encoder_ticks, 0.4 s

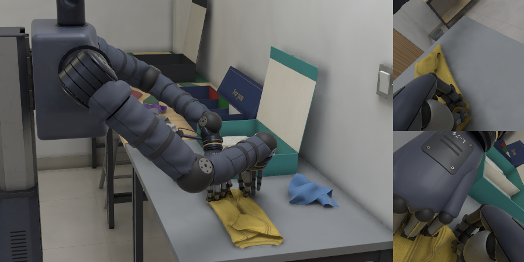R joints 44 12 -52 67 69 -67 -53, 546 17 816, 1 1 -100, 6 100 1, 0, tips 16 44 121, 21 59 125, 4 57 124, -12 55 122, -28 57 109. L joints 59 33 -90 94 86 -45 -40, 438 19 816, 0 0 -100, 6 100 0, 0, tips 16 -44 122, 21 -57 125, 4 -57 124, -13 -53 122, -28 -56 109. Torso joints 742. Base. Camera -37 -1567 1556, 25 92 -31, 97 -25 2
2551,2180,1460,2814,2828,1290,1444,0,16,44,121,21,59,125,4,57,124,-12,55,122,-28,57,109,2720,2418,1027,3120,3027,1535,1588,0,16,-44,122,21,-57,125,4,-57,124,-13,-53,122,-28,-56,109,742,0,0,2048

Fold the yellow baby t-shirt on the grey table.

2567,2210,1468,2872,2832,1243,1485,0,18,57,116,20,47,121,4,52,123,-12,53,122,-27,55,109,2750,2414,1039,3156,3023,1503,1633,0,17,-56,116,20,-46,121,4,-53,123,-13,-54,122,-28,-55,109,742,0,0,2048
